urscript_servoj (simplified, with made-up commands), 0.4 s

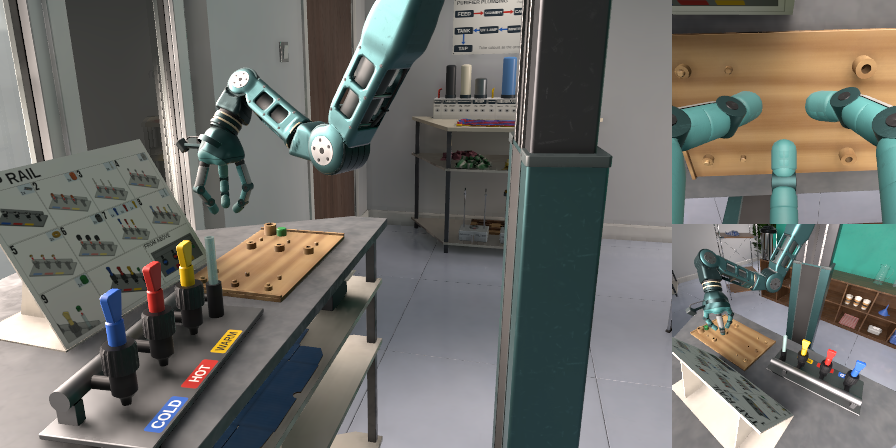R joints 32 25 94 41 -107 113, 489 -176 136, 2 -3 -100, -63 -78 1, 34, tips 0 -25 152, 22 13 152, -21 12 152. Torso joints 689. Base. Camera 43 930 439, 18 -94 -29, -98 -18 -3
servoj([0.5564, 0.4423, 1.6398, 0.7113, -1.8609, 1.9706])
rq_move(197)
set_thumb([0.000, -0.025, 0.152])
set_index([0.022, 0.013, 0.152])
set_middle([-0.021, 0.012, 0.152])
set_torso([0.689])
set_base([0.000, 0.000, 0.0000])

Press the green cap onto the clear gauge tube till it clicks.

servoj([0.7479, 0.5381, 1.3820, 0.7231, -1.8449, 1.7165])
set_thumb([0.000, -0.026, 0.152])
set_index([0.022, 0.012, 0.152])
set_middle([-0.021, 0.013, 0.152])
